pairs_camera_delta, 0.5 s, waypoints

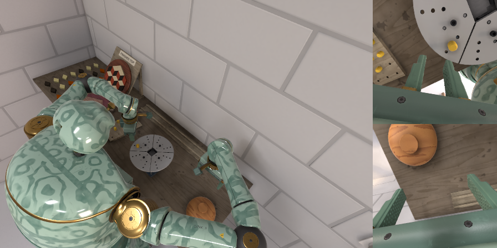R 96 227 884, -11 65 75, -72 -57 40, 99. L -261 58 1020, -10 65 75, 3 76 -65, 29. Base. Camera 992, 10 -65 -75

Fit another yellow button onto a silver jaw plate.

R: position x=+0 y=+0 z=+0 rotation rx=+0.0 ry=+0.0 rz=+0.0 | L: position x=-111 y=-71 z=+98 rotation rx=+2.7 ry=-19.7 rz=-22.0 | base forward=+0 left=+0 turn_left=+0.0
